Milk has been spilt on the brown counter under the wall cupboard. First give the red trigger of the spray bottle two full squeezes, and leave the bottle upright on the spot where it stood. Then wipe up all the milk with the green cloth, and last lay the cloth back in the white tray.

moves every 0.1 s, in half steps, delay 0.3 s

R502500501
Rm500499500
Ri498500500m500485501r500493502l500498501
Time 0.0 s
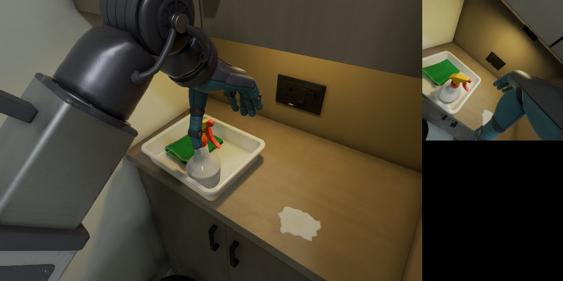C539 R497566343499600500564501577093t515490622i521603619m504605623r487605619l472601598e469531305

Ri496500500m500461494r500464501l501481507
Ri495500500m501443477r501442485l504457503
Rm502450466r503440464l509440482
Rm502471471r504463462l509453467
Rm501490484r503485473l507476471
Rm501497494r501496488l502495487
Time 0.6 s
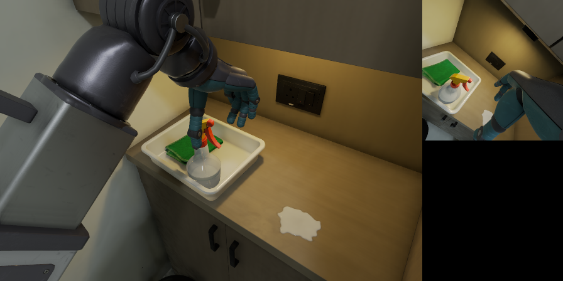C539 R497566343499600500564500577074t515490622i517603619m505555610r487557614l474569605e469531305

Rr500499495l501499498
R498504499503508499500l501499498
R490510498508522497500r500499498
R484514498512532496500l501499498
R484514498512534498500l501500498
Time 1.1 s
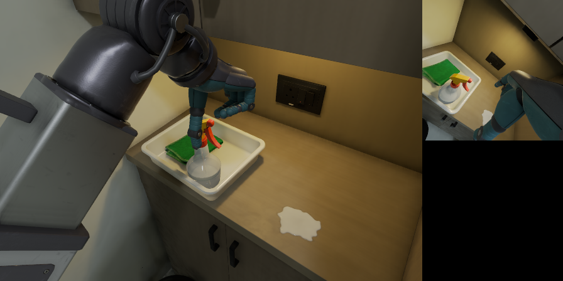C539 R497566343500600500564500577065t515490622i516603619m506536587r491532580l481533574e469531305

R486512498512534498500r500500499
R487512501512534498500
R486512503512534496500
R486514503512534496500
R486514503512534498500
